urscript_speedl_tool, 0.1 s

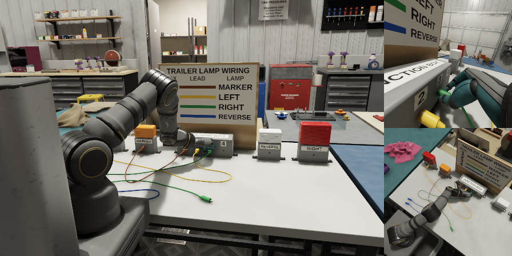R 62 423 1082, 30 76 58, 95 -24 -17, 2, tips 12 29 104, 13 50 105, 5 37 53. Base. Camera 463, -1 29 96, 100 3 0

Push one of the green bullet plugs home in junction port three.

speedl(in_tool([0.000, 0.000, 0.000, 0.00, 0.00, 0.00]), a=5)
rq_move(253)
set_thumb([-0.019, -0.091, 0.020])
set_index([-0.010, 0.090, 0.020])
set_middle([0.000, 0.000, 0.000])
set_base([0.000, 0.000, 0.00])
